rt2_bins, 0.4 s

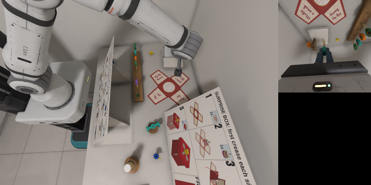R 639 158 166, 2 61 -79, -100 2 0, 9. Camera 504 -273 636, -6 44 -90, 100 -1 -7

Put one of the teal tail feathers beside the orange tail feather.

0 179 139 135 162 128 126 239
